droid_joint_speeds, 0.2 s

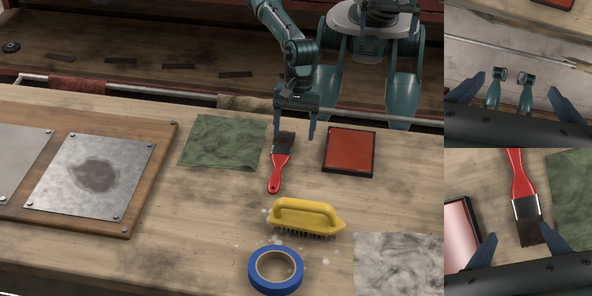R joints 93 18 -94 49 87 -78 32, 665 -170 901, 22 -1 -97, 0 -100 1, 75. L joints 112 18 -87 92 -68 99 -104, 416 25 1057, 0 0 -100, 0 -100 0, 110. Torso joints 319. Camera 1872 -55 1902, -73 -18 -66, -22 98 -2

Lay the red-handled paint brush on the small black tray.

[-0.03, -0.04, 0.01, -0.12, 0.00, 0.02, -0.08, 0.32, 0.00, 0.00, 0.00, 0.00, 0.00, 0.00, 0.00, 0.00, 0.000]
